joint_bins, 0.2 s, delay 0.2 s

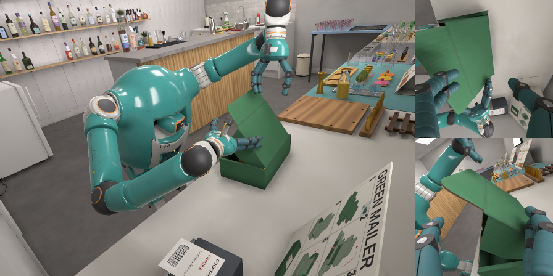R joints 78 42 -20 91 127 -75 53, 497 5 978, -30 94 -16, 91 24 -34, 126, tips 0 -75 145, 12 74 147, -12 80 146. L joints 135 67 -65 86 -66 101 57, 532 140 1076, 7 -23 -97, 100 0 7, 80, tips 0 49 146, 12 -48 147, -12 -48 147. Torso joints 343. Base. Camera 952 -505 1326, -67 58 -47, 69 72 -11

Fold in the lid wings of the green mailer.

127 129 129 131 128 129 130 255 128 128 128 128 128 128 128 124 129 130 101 121 101 132 134 149 161 128 128 128 128 128 128 128 128 128 128 128 128 128
